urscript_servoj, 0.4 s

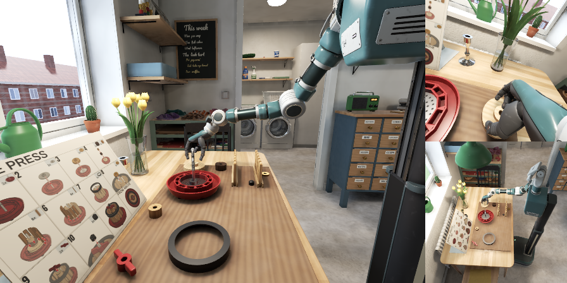R joints 25 28 -22 63 52 -43 2, 625 -229 832, 0 32 -95, 100 0 0, 33, tips 15 14 124, 15 79 125, 6 43 74, -10 40 66, -22 39 59. Torso joints 846. Base. Camera 254 612 1136, 31 -92 -24, -95 -31 -1
servoj([0.4345, 0.4923, -0.3847, 1.1068, 0.9017, -0.7491, 0.0380])
rq_move(168)
set_thumb([0.015, 0.014, 0.124])
set_index([0.015, 0.079, 0.125])
set_middle([0.006, 0.043, 0.074])
set_ring([-0.010, 0.040, 0.066])
set_little([-0.022, 0.039, 0.059])
set_torso([0.846])
set_base([0.000, 0.000, 0.0000])

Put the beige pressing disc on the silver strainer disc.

servoj([0.4343, 0.4841, -0.3449, 1.0759, 0.7764, -0.7118, 0.1982])
set_index([0.015, 0.080, 0.125])
set_little([-0.021, 0.040, 0.058])
